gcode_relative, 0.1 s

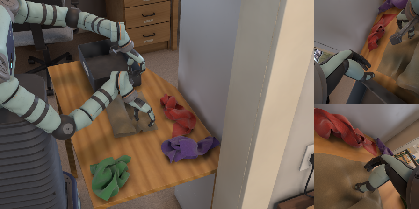R 564 -136 812, 1 -1 -100, 77 -64 1, 49, tips 13 6 104, 18 68 105, 4 67 105. L 560 67 912, -16 5 -99, -94 28 17, 15, tips 13 -26 104, 18 -53 105, 3 -53 105. Base. Camera 367 -1332 1877, 16 76 -63, 98 -20 0

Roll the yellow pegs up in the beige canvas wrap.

T1 G91 G1 X0.0 Y0.0 Z0.0 A0.0 B0.0 C0.0 S50.4
T1 M100 (thumb) -0.1 3.1 1.3
